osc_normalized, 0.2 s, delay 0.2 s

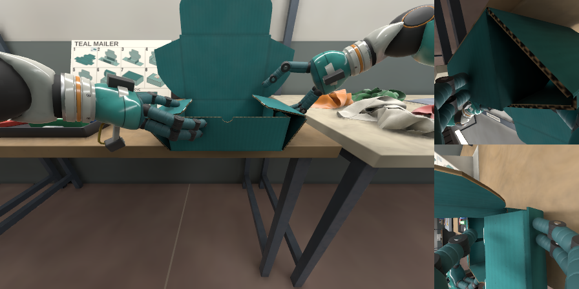R 589 -157 892, 37 76 -53, 1 -57 -82, 71, tips 0 -45 146, 12 40 147, -12 45 147. L 489 69 875, 63 -71 -31, 77 58 26, 92, tips 0 55 145, 12 -54 147, -12 -54 146. Base. Head 0 28. Camera 190 0 963, 88 0 -47, 0 -100 0

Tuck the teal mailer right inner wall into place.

[0.001, 0.006, -0.003, 0.000, 0.000, 0.000, 0.38, 0.000, 0.012, 0.000, 0.000, -0.026, -0.001, 0.000, -0.023, -0.005, 0.000, 0.000, 0.000, 0.000, 0.000, 0.000, -0.21, 0.000, 0.000, 0.000, 0.000, 0.000, 0.000, 0.000, 0.000, 0.000, 0.000, 0.000, 0.000, 0.000, 0.000]
